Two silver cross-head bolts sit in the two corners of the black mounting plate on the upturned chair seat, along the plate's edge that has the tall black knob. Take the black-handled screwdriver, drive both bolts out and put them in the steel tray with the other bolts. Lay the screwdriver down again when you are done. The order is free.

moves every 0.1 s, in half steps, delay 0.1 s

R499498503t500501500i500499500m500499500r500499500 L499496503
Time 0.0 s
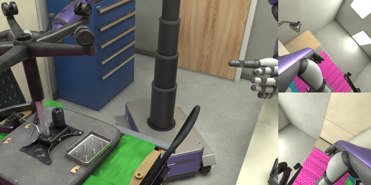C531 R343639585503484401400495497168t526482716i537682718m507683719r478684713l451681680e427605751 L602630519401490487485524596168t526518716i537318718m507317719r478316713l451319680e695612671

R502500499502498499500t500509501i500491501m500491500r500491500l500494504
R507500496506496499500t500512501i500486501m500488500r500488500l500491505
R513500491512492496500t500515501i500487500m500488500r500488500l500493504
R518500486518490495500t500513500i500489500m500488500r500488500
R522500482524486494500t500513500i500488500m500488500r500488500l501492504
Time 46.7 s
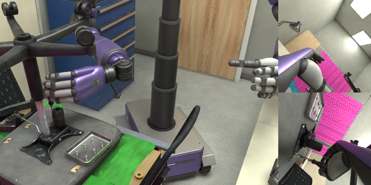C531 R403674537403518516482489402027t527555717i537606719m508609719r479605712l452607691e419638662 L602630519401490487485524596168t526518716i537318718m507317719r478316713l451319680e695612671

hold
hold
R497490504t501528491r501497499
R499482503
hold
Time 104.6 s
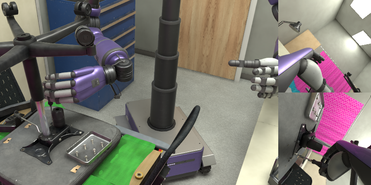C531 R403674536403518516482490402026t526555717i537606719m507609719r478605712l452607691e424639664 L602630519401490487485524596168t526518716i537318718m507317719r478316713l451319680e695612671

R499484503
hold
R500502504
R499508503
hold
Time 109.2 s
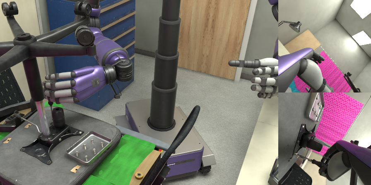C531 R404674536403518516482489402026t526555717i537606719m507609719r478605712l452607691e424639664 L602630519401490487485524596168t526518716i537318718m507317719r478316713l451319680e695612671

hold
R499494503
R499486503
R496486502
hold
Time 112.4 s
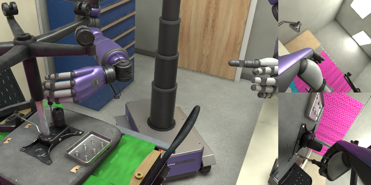C531 R403674536403518516482489402026t526555717i537606719m507609719r478605712l452607691e424639664 L602630519401490487485524596168t526518716i537318718m507317719r478316713l451319680e695612671

Re507502474
R499492503
R499484503
R501486502
R504494503
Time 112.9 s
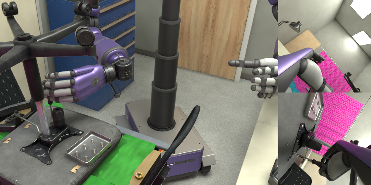C531 R403672536403518516482490402026t526555717i537606719m507609719r478605712l452607691e422639664 L602630519401490487485524596168t526518716i537318718m507317719r478316713l451319680e695612671

R504502503
R501506502
R499506503
hold
hold
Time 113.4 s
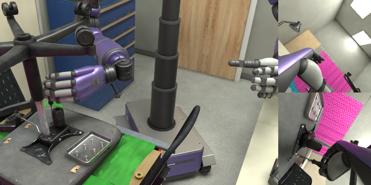C531 R404673536403518516482490402026t526555717i537606719m507609719r478605712l452607691e423639664 L602630519401490487485524596168t526518716i537318718m507317719r478316713l451319680e695612671

hold
R499502503
R499506503
hold
hold
R499502503
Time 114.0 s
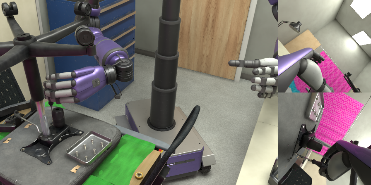C531 R404674536403518516482490402026t526555717i537606719m507609719r478605712l452607691e423639664 L602630519401490487485524596168t526518716i537318718m507317719r478316713l451319680e695612671

hold
hold
R499492503
R499484503
R496486502
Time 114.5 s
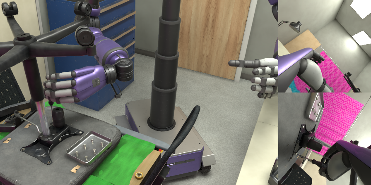C531 R404672536403518516482490402026t526555717i537606719m507609719r478605712l452607691e423639664 L602630519401490487485524596168t526518716i537318718m507317719r478316713l451319680e695612671

R494494501
R494502501
R496508502
hold
hold
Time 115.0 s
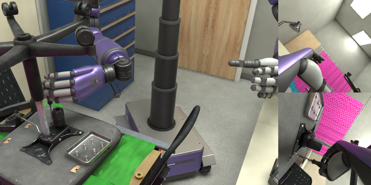C531 R403673536403518516482490402026t526555717i537606719m507609719r478605712l452607691e423639664 L602630519401490487485524596168t526518716i537318718m507317719r478316713l451319680e695612671

hold
hold
R499504503
R501508502
hold
hold
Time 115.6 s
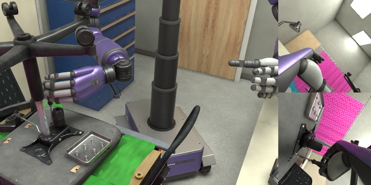C531 R403674536403518516482489402026t526555717i537606719m507609719r478605712l452607691e423639664 L602630519401490487485524596168t526518716i537318718m507317719r478316713l451319680e695612671

hold
R497500504
R497492504
R499486503
R504486503
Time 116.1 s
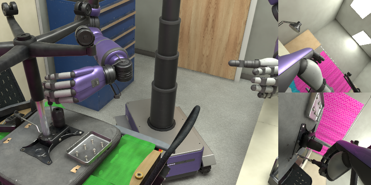C531 R403673536403518516482490402026t526555717i537606719m507609719r478605712l452607691e423639664 L602630519401490487485524596168t526518716i537318718m507317719r478316713l451319680e695612671

R506492503
R506502503
R501508502
R499506503
hold
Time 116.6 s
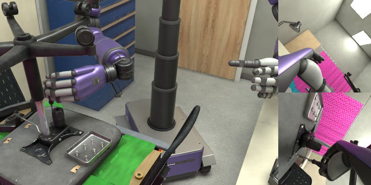C531 R404673536403518516482490402026t526555717i537606719m507609719r478605712l452607691e424639664 L602630519401490487485524596168t526518716i537318718m507317719r478316713l451319680e695612671

hold
hold
R499504503
R498508501
hold
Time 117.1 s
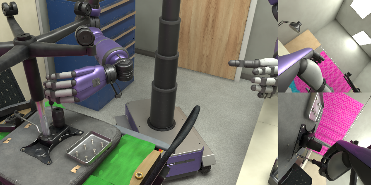C531 R404674536403518516482490402026t526555717i537606719m507609719r478605712l452607691e424639664 L602630519401490487485524596168t526518716i537318718m507317719r478316713l451319680e695612671

R499500503
hold
hold
R499502507500484500500
R499506512500468500500
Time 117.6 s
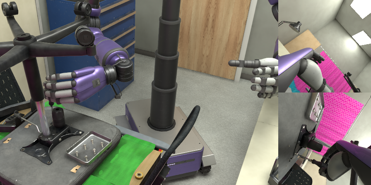C531 R404674536402518512486490402026t526555717i537606719m507609719r478605712l452607691e422639666 L602631518401490487485524596168t526518716i537318718m507317719r478316713l451319680e695612671

R496506518500462500500e416468541
R494504519499462498500
R494504514499462498500
R494506514500462500500
R492506515499462503500
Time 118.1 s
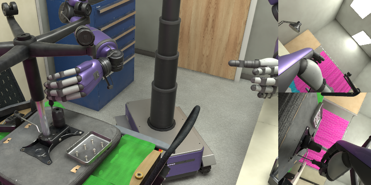C531 R404674537405519477521490403026t526555717i537606719m507610719r478605712l452607691e395626681 L602630519401490488485524596168t526518716i537318718m507317719r478316713l451319680e695612671

R492506515498462501500
R489504514500464500500
R489504514500464500500e412430491
R489504513500464500500
R489506513500462500500
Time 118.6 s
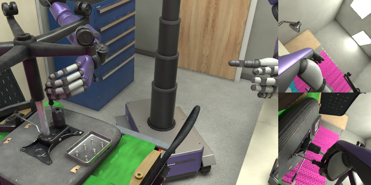C531 R404674538418518445554489416026t525555717i537606719m507610719r478605712l452607691e369604686 L602630519401490488485524596168t526518716i537318718m507317719r478316713l451319680e695612671

R488504511500464500500
R486504512501464502500
R485504510501464502500
R484506508500464500500
R486506507500464500500
